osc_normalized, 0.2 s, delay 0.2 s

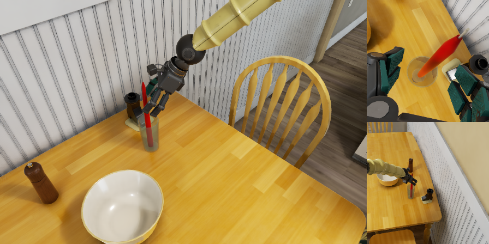R 1010 -363 223, 57 4 -82, 8 -100 0, 83. Camera 897 353 827, 0 -72 -70, -100 0 0

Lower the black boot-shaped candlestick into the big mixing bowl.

[-0.090, -0.123, -0.039, 0.017, 0.024, -0.228, -0.54]
